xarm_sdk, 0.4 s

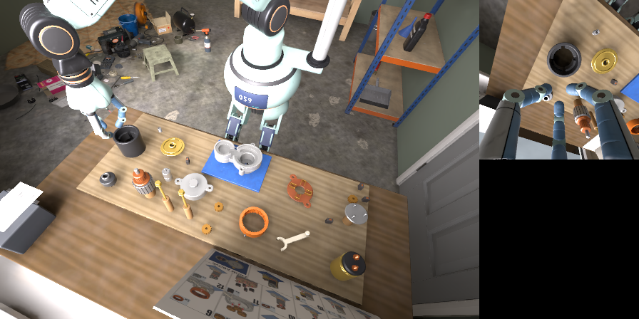R 501 -256 961, 0 0 -100, -1 100 0, 27, tips 0 -22 147, 19 11 147, -19 11 147. Base. Camera 782 206 1438, -54 -17 -82, -36 93 4
arm.set_servo_cartesian([500.7, -256.1, 960.8, 179.9, -0.2, -179.5])
arm.set_gripper_position(163)
arm.move_thumb(0.0, -21.7, 146.8)
arm.move_index(18.7, 10.9, 146.6)
arm.move_middle(-18.6, 10.9, 146.6)
base.move(0.0, 0.0, 0.0)

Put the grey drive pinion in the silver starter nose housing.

arm.set_servo_cartesian([576.3, -252.3, 901.0, 180.0, 0.5, -179.5])
arm.set_gripper_position(164)
arm.move_thumb(0.0, -21.6, 146.4)
arm.move_index(18.4, 11.0, 146.8)
arm.move_middle(-18.4, 11.0, 146.9)
